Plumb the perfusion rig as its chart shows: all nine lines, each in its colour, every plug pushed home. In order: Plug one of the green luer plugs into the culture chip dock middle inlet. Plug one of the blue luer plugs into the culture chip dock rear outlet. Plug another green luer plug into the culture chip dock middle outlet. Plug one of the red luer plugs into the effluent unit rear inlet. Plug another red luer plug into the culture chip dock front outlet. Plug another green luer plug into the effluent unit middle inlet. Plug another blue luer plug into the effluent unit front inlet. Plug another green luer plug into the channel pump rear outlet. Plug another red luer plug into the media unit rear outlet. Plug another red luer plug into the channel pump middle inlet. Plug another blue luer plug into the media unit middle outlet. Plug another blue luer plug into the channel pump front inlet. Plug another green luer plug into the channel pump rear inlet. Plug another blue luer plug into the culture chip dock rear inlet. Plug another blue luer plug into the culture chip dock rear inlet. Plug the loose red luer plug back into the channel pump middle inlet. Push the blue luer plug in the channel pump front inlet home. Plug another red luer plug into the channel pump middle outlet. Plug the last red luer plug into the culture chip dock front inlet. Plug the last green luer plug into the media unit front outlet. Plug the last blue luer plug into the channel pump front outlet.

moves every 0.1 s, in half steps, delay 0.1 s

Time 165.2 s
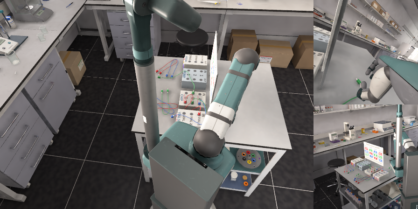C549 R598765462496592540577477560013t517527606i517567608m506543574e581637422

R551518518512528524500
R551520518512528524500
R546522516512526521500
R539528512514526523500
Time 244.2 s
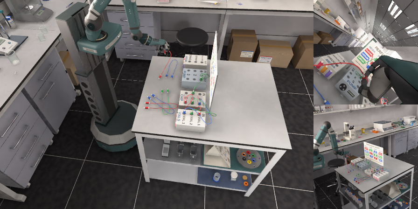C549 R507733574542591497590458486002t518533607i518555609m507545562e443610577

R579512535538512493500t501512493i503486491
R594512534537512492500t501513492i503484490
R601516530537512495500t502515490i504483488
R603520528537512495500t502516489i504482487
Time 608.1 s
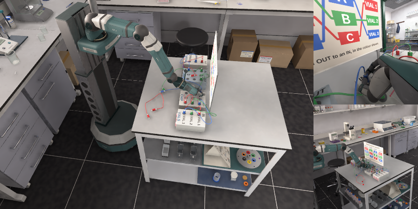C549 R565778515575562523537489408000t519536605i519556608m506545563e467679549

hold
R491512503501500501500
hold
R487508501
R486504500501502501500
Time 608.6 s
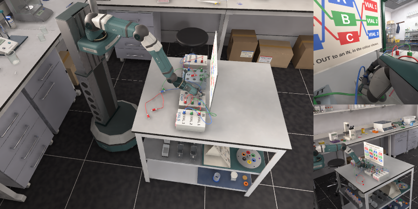C549 R564778515575562523537489408000t519536605i519556608m506545563e467678549

hold
hold
R491512503
R493520504
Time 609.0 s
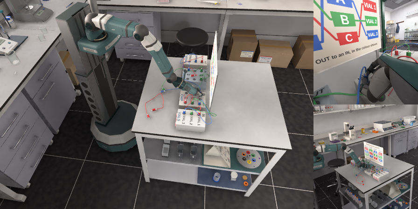C549 R564778514575562523537489408000t520536605i519556608m506545563e467678549

R491522503
R490526504
R490526504
R490526504
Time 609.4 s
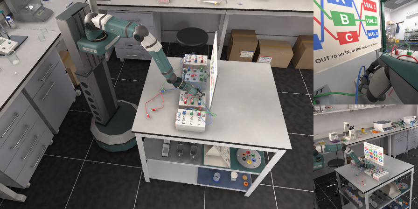C549 R564779514576562522537489408000t521536605i519556608m506545563e467679549

hold
hold
R491510503
R491504503
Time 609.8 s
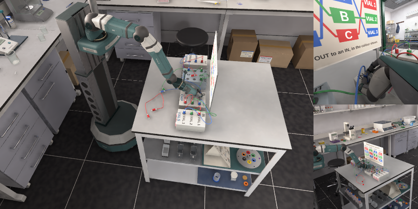C549 R564780515575562523537489408000t521536605i519557608m506545563e467680549

R491504503501500501500
hold
hold
R491508503
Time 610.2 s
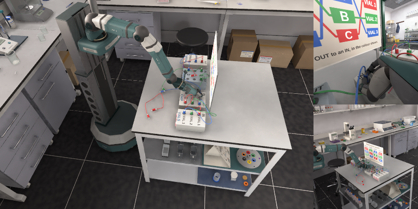C549 R564780515575562523537489408000t520536605i519557609m506545563e467680549

R491512503
R491514503
R491518503
R491520503
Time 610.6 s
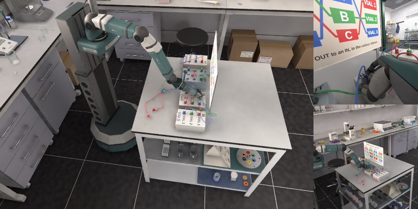C549 R564780515575562523537489408000t520536605i519557608m506545563e467680549

hold
R491522503
R491520503
R491516503
R491510503
hold
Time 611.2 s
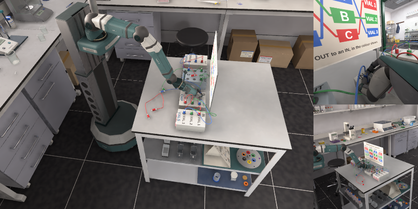C549 R564780515575562522537489408000t521536605i519557608m506545563e467681549

hold
R500500500500500500500
hold
hold
hold
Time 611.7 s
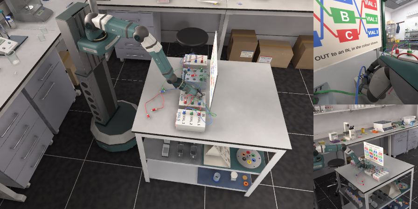C549 R564780515575562523537489408000t520536605i519556608m506545563e467680549

R500500500
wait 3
Rt500516492i503482489
Rt500513493i503485490m500500501
Rt499505498i501495495m500499505
Rt498496501i499505498m500498508
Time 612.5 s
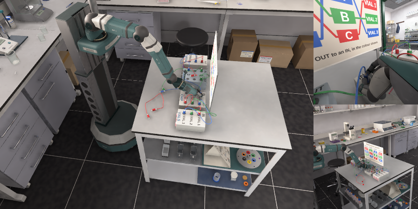C549 R564780515575562523537489408000t519536605i519556608m506545564e467680549

Rt499494502i499508499m500500506
Rt499493503i499508501m500501504
Rt499494501i499505501m500501503
Ri500501500
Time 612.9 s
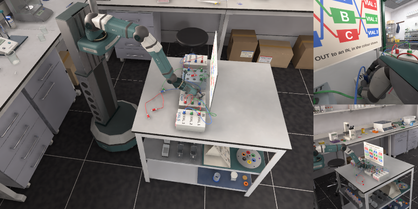C549 R564780515575562523537489408010t518530608i518565608m506544571e467680549

Rt499498499m500500503
Rt499499499i500499500m500500502
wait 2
R490502498t499491500i499508500
R482500498501502501500t497482503i498516504
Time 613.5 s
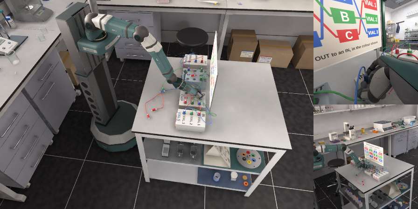C549 R564780515575562523537489408012t517527606i517565608m506544574e467680549

R476490495t496481503
R473480493500502500500t497485502i499509503
R469470491500504500500t498491502
R466462491
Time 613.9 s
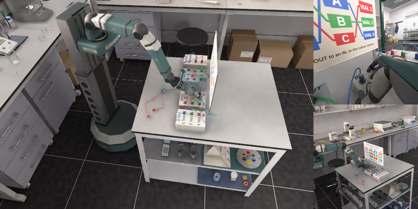C549 R559777514575563522535490407041t514507609i515581612m506544574e467675548

R463450494500504500500t500499501
R460438500501502501500t500502501
R457424511503502506500t501504501
R454418528503500506500t502511496i501494495
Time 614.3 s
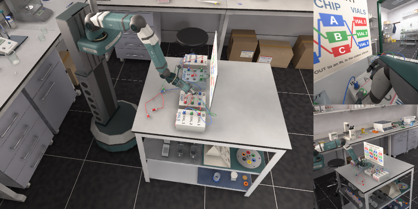C549 R551766513575563520533491406042t514506611i515582612m506544574e465662546

R457426550504496507500t503517495i502488495
R467442572504492507500t502514496i501489497
R482468590504488507500t501506498i500500499
R496496599504484507500t500504498i500498499m500499499
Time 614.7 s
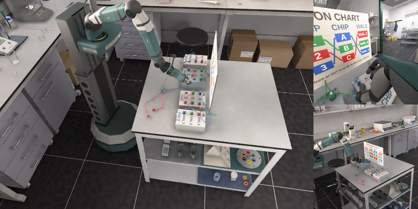C549 R542752523571566524536495407020t517522607i517570608m506544574e460642550

R512524598503484509500t500500499i500497500m500499500
R522544585503484509500t500501500
R526556567503488506500
R525554546501492504500t501508498i501493497m500500498
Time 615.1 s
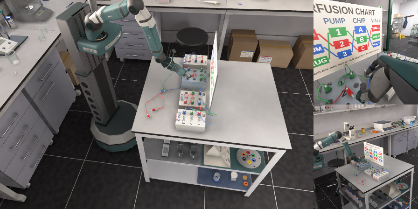C549 R544758542564569533547499412017t517523606i517568608m506543574e463641558

R518540527503494503500t500501500i500498500m500501500
R511524514t501505499i501495499m500500498
Rt500498501i499504501m500500501
R501502501i499504501
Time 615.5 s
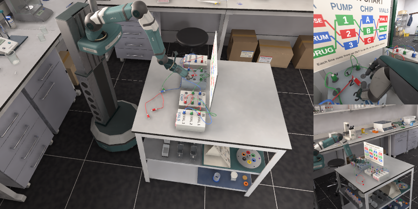C549 R547765547562570536550501413011t517528605i518564607m507543573e467649561

R500500500
hold
R500500500
R506496506500498500500t500502499i500497499m500500499
R513494513500496500500t500500501i500499500m499500500
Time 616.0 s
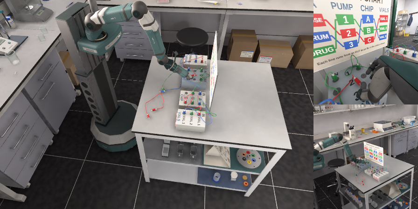C549 R547765547562570536550501413015t517526606i517568608m506543574e467649561

R522488523499494499500t500503500i500497499
R531484534499492499500t500499500i500500501m500500501
R538482539500492500500t500502499i500498499m501500500
R541486539500492500500t500500501i500500501
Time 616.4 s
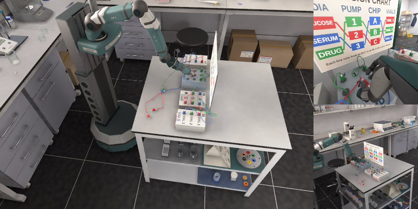C549 R553762554560570539554500416012t517527606i517566608m506543574e468648565

R542496532499492499500
R542506523500494500500t500499500i500501500
R542512517500496500500
R538516516500496500500
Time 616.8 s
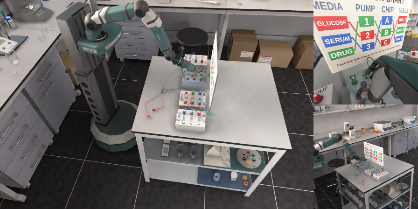C549 R561763559559570541557500418012t517528606i517566608m507543574e469651568

R528512509
R518508504
hold
R503502500
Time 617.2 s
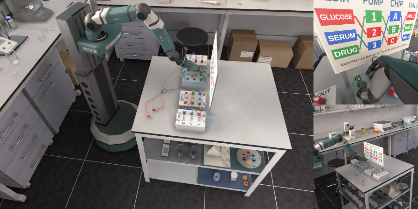C549 R567765561558570542559500419013t517527606i517567607m507543574e471656569

hold
R500498500
R500498500
R504504504500500500500
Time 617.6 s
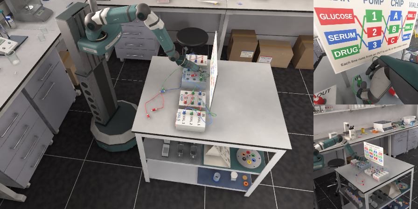C549 R567765561558570542559500419013t517527606i517567607m507543574e471656569

R508510506500498500500
R514516511
R515518513500498500500
R514516511500498500500
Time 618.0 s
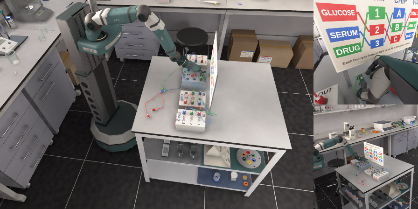C549 R569767563558569543560500420013t517527606i517567607m507543574e472659570

R513512507
R506508503
hold
hold
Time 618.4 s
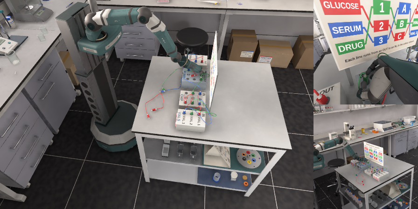C549 R571770564557569543560500420013t517527606i517567607m507543574e473662571

Rt500504500i500496500
hold
Rt501504500i501496500
Ri501495500
Rt500502500m499500501
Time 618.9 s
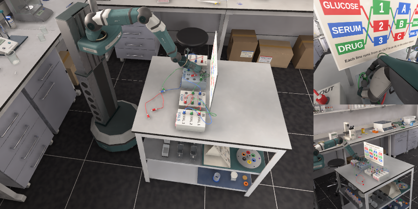C549 R571769564557569543560500420007t518531606i518562607m507543574e473662571

Rt500498500i500496500
Rt500496500i500496500
Ri500498500
Rt500504499i500497498m500501499
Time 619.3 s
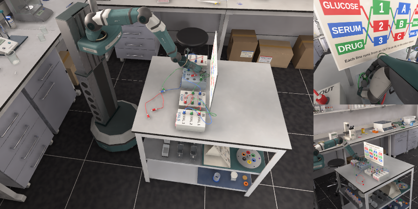C549 R571769564557569543560500420006t518530606i518558608m506543574e473662571

Rt501511496i502493495m500500497
Rt502516493i503488492m500500497
Rt502515493i503486492m500500497
Ri503485491m500500497
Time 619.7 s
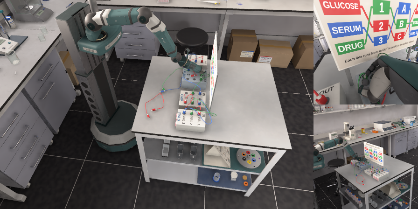C549 R571769564557569543560500420001t518534605i518558607m506543572e473662571

Rt501514492i503484490m500500497
R499500501500500500500t501514492m500500497
Rm500500497
R501500501
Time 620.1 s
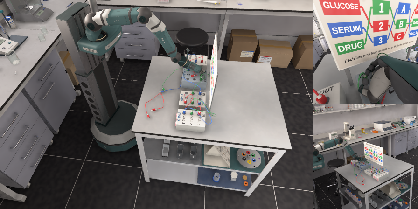C549 R571769564557569543560500420000t518535605i520558608m506543568e473662571

Ri502484489m500500497
R501504501
R500508500
R499514501m500501498
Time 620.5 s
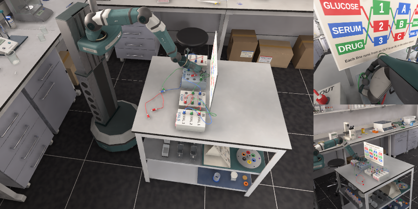C549 R571769564558569543560500420001t518535605i519558608m506543565e473663571

R499518501
R499520501
R499518501
R499514501
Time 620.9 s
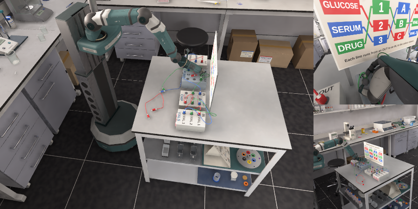C549 R571770564558569543560499420001t518535605i519558608m506544563e473664571

R499510501
R499506501t502513494m500501500
R500504500
hold
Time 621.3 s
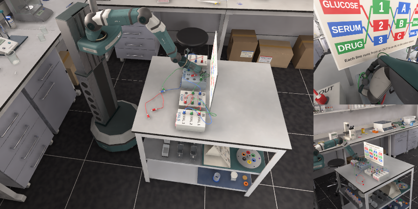C549 R571770564558569543560500420001t518535605i519558608m506545563e473663571

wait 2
R499506501t501510495i502487492
Rt500504499i500495498
Rt500499500i500501500
R501506501t500496501i499503500
Rt500494501i500505500
Ri499504500
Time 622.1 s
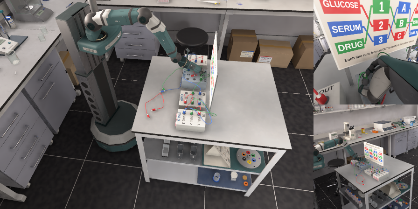C549 R571770564557569543560500420004t518534605i519559608m506545563e473663571

Rt500499500i499504500m500499502
Rt499500500m500498506
Rm500498507
Rm500499507
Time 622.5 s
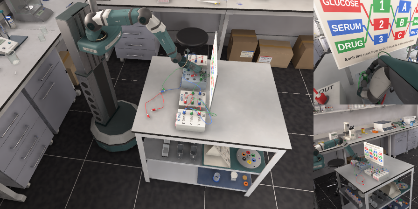C549 R571771564557569544560500420009t518530606i518564608m506544565e473664571

Rm500500505
Rt500499501m500501504
hold
R499498499t500495501i499504500
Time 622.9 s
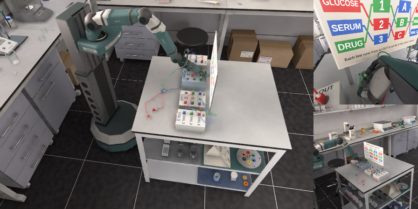C549 R571771564557569543560500420009t517530606i518565608m506543573e473664571

R494494497
R490490493t499495500
R482482487500502500500
R473474481500504500500t500500499
